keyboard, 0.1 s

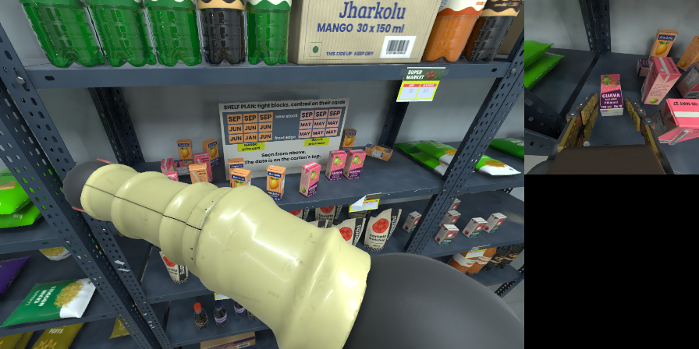R -345 362 473, -32 61 73, 91 0 41, 58. Base. Head -10 32. Camera 400, 0 53 85, 100 0 0

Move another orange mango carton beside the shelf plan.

> d3 r7 s7 k1 j1
